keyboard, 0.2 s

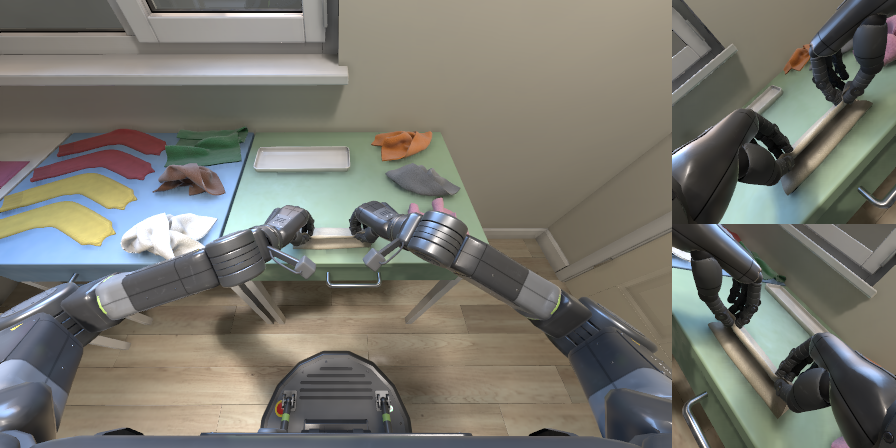R 54 478 305, -21 97 15, -47 -24 85, 0, tips 16 44 122, 20 57 125, 4 58 124, -12 54 121, -28 56 109. L -72 478 302, 16 96 24, -31 28 -91, 0, tips 16 -44 123, 21 -57 125, 4 -58 125, -13 -54 122, -28 -56 109. Base. Head 0 48. Camera 1290, 0 82 58, 100 0 0

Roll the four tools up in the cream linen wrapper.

R> d1 f6 s7 i1 q2 L> a1 f6 s6 i1
